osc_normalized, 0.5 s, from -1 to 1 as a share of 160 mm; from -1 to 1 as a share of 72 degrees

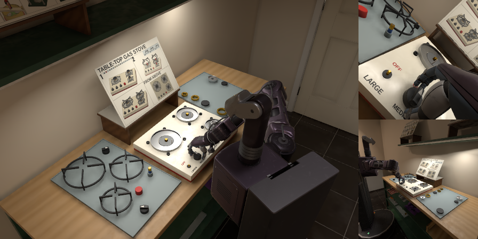R 406 -79 868, 0 0 -100, 88 47 0, 44, tips 12 11 105, 20 67 105, 5 67 105, -8 34 51, -18 34 47. Base. Camera -372 504 1873, 65 -41 -64, -53 -85 0

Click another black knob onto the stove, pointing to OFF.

[-0.031, 0.091, 0.247, 0.002, 0.000, 0.028, -0.16, -0.001, -0.013, 0.000, -0.001, 0.009, 0.000, 0.000, 0.012, 0.000, 0.000, 0.001, 0.009, 0.002, -0.004, 0.009, 0.000, 0.000, 0.000]
